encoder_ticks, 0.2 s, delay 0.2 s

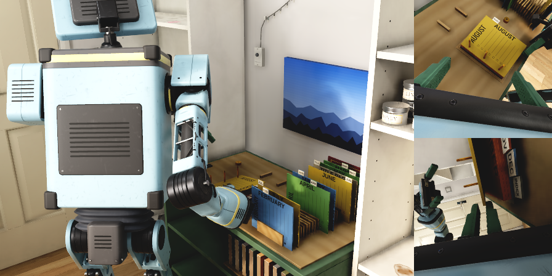R joints -44 -1 27 114 -54 54 146, 152 -306 59, 89 41 -20, -16 -13 -98, 12. L joints 82 -6 -86 74 -85 54 -45, 356 -246 177, -30 -65 -70, -91 41 1, 110. Torso joints 478. Base. Camera -1315 -407 817, 94 8 -34, 8 -100 -4
1543,2035,2351,3347,1430,2657,3715,12,2983,1978,1075,2892,1084,2664,1540,110,478,0,0,2048

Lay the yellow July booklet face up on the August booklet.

1402,2055,2371,3411,1405,2787,3634,12,2985,1976,1075,2892,1083,2665,1541,110,477,0,0,2048
